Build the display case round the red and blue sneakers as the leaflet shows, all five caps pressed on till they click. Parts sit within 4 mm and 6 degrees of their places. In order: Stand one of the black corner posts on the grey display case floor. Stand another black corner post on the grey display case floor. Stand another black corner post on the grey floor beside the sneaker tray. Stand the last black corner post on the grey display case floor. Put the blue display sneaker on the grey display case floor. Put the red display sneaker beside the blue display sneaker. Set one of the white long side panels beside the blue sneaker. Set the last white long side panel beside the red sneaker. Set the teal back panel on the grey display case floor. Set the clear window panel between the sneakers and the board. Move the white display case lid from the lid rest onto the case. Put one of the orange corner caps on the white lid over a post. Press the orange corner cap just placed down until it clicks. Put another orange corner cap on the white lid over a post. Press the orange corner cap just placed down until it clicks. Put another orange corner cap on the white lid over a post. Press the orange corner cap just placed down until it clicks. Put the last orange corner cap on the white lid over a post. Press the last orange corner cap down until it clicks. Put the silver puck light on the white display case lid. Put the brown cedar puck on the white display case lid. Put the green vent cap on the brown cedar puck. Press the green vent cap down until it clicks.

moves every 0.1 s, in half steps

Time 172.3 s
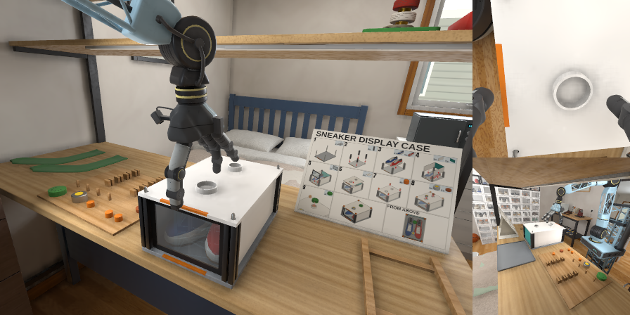C518 R482548375508599512544486589134t500420676i530625657m500577678r470623658e385447303

hold
hold
Rr500502498
Ri500501499
R488496504t500503499m500496500r500502498
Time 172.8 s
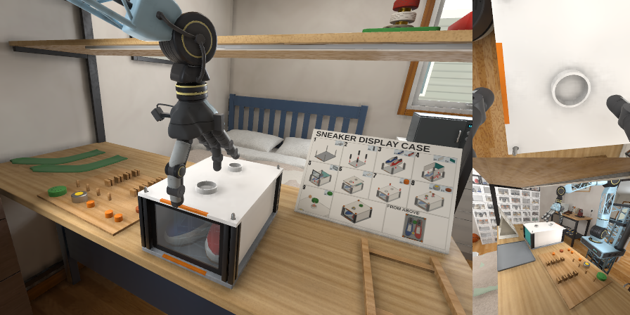C518 R482548375507599512544486589134t500420676i530624658m500577678r470623658e385447303

R465492515500498500500t500506499m500492500
R439488528499496502500t500509500m500490500
R416490539498496503500t500510500m500489500
R405498545498494503500t500508500m500489500
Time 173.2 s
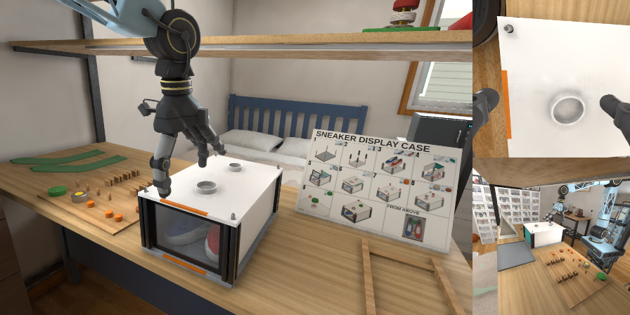C518 R471546380506599511543487590116t500428676i530623658m500567678r470622659e382446299

R398510548498494503500t500507500m500488500
R401524548498492503500t500506500m500488500
R405536545498492503500t500507500m500488500
R407548542498490503500t500508500m500488500
